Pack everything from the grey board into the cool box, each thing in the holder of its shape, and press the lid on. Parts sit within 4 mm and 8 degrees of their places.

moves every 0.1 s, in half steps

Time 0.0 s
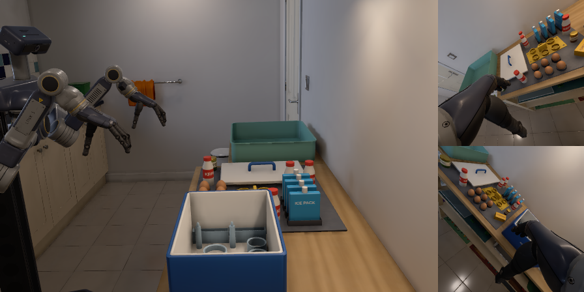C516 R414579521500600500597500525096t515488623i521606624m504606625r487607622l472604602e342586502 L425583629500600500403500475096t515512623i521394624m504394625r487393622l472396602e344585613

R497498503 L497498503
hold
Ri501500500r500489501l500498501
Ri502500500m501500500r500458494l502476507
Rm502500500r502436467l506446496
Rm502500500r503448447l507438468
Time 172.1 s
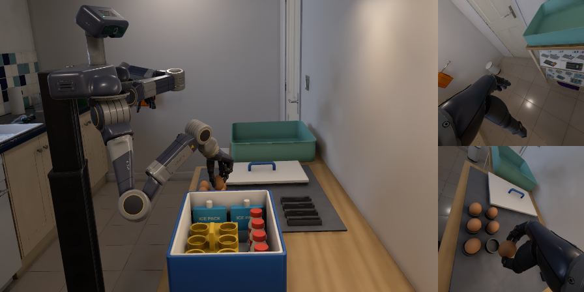C516 R494626574501600500556499583035t515521624i524572625m507570625r491540558l479541553e433620512 L397589757500600500442500418096t515512623i521394624m504394625r487393622l472396602e444547706

R487436408501488502500r499501499l500501498
R487444403501488502500e496468450
R487452400498490501500e486458438
R488458397498492501500t501512498r500501499e471444424
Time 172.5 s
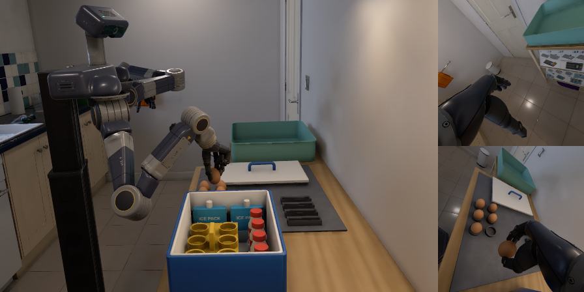C516 R491611552501600500548500588035t515521624i524572625m507570625r490542557l478542551e432612501 L397589757500600500442500418096t515512623i521394624m504394625r487393622l472396602e444547706

R485462394501492502500e458432418
R484466392501492502500e454438431
R486468393500492500500e457442447
R486472393500492500500e461446457
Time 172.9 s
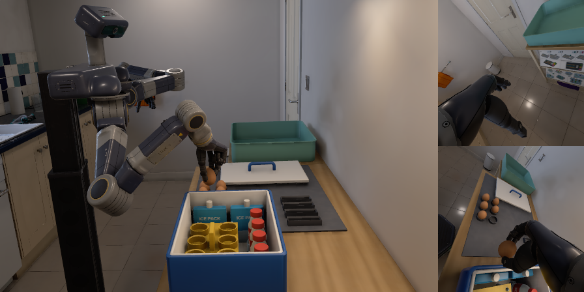C516 R488603529500600500542499591035t515521624i524572625m507570625r490542556l478542551e423599486 L396588757500600500442500418096t515512623i521394624m504394625r487393622l472396602e444547706

R486478393498492501500e470458468
R485484391498490501500e479468479
R485490391500488500500e478460477
R485500391500488500500e473454475
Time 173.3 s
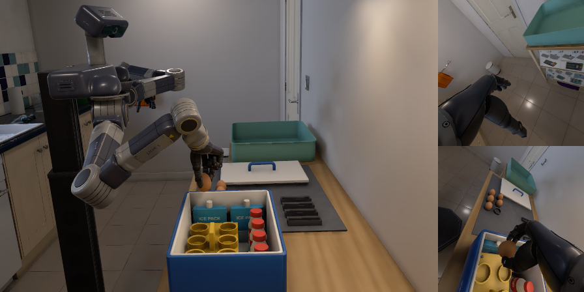C516 R485600505500600501535499594035t515521624i524572625m507570625r490542556l478542551e416590480 L397589757500600500442500418096t515512623i521394624m504394625r487393622l472396602e445547706

R485514394498488501500e483460480
R486534401498486501500e484464485
R488554413497484500500e489476491
R491574434497484500500
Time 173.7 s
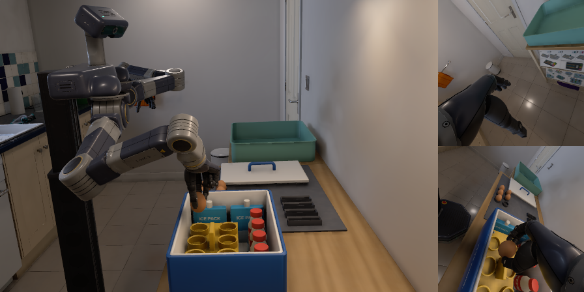C516 R482607484500600501525499597035t515521624i524572625m507570625r490542556l478542551e412583477 L396588757500600500442500418096t515512623i521394624m504394625r487393622l472396602e445547706

R493584458500484500500
R496570480500488500500
R498546494497492500500
R497522500
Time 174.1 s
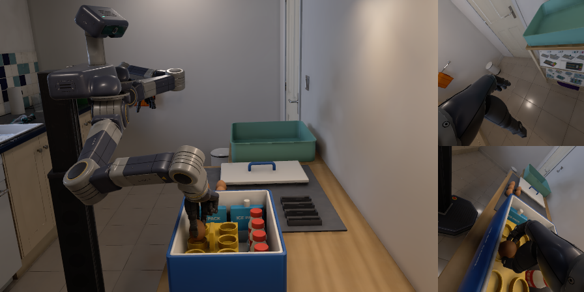C516 R482622478500600501517500599035t515521624i524572625m507570625r490542556l478542551e414587479 L397588757500600500442500418096t515512623i521394624m504394625r487393622l472396602e445547706

hold
hold
hold
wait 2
R498498501
